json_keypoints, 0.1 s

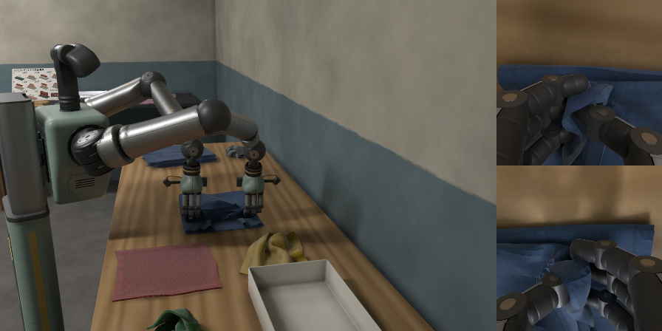R 586 -229 44, 5 17 -98, -33 -93 -17, 0, tips 0 -5 142, 23 2 144, 0 13 147, -23 4 144. L 384 -150 46, -6 3 -100, 33 94 0, 0, tips 0 4 142, 23 -2 143, 0 -14 147, -23 -4 144. Base. Camera -213 -1537 674, 49 82 -29, 86 -52 0
{"right": {"points": [579.7, -248.9, 162.6, 588.9, -219.5, 46.1, 582.2, -238.5, 42.6], "thumb": [0.0, -4.7, 141.9], "index": [23.0, 2.4, 143.7], "middle": [0.0, 13.4, 147.4], "ring": [-23.0, 4.1, 144.5]}, "left": {"points": [391.4, -152.7, 165.8, 387.2, -140.1, 46.1, 380.5, -159.2, 46.0], "thumb": [0.0, 3.9, 142.1], "index": [23.0, -2.2, 143.1], "middle": [0.0, -14.0, 147.0], "ring": [-23.0, -3.9, 143.9]}, "base": [0.0, 0.0, 0.000]}

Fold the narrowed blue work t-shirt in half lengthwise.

{"right": {"points": [581.0, -245.2, 157.2, 590.4, -216.2, 40.7, 583.7, -234.9, 37.3], "thumb": [0.0, -3.2, 140.9], "index": [23.0, 5.4, 144.7], "middle": [0.0, 5.4, 144.4], "ring": [-23.0, 6.1, 144.4]}, "left": {"points": [392.9, -148.2, 160.3, 388.7, -135.7, 40.6, 382.1, -154.6, 40.5], "thumb": [0.0, 2.4, 141.1], "index": [23.0, -6.2, 145.1], "middle": [0.0, -6.0, 145.0], "ring": [-23.0, -6.4, 144.9]}, "base": [0.3, 0.0, 0.000]}
